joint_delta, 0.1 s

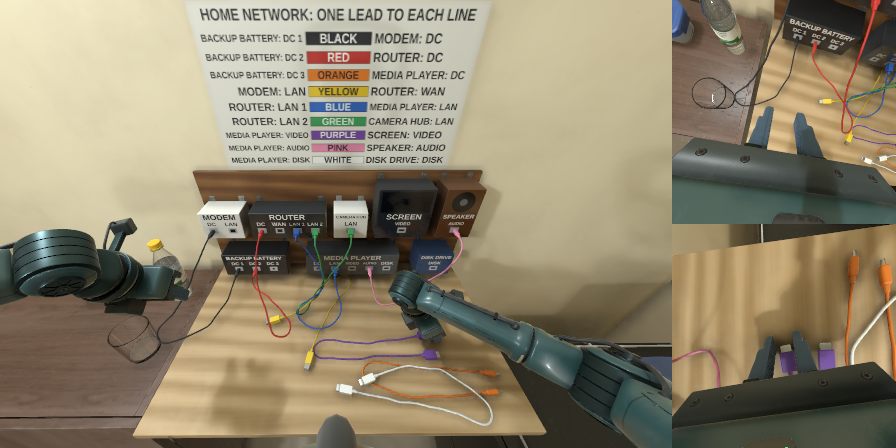R joints 46 31 -68 90 31 -107 130, 463 -250 19, 8 -49 -87, -99 -16 0, 25. L joints 110 82 -115 133 64 -67 57, 416 318 218, 49 0 -87, 2 -100 0, 30. Torso joints 492. Base. Head 0 34. Camera 118 0 588, 83 0 -56, 0 -100 0

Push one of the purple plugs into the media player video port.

R510505512527510469499500 B500500500
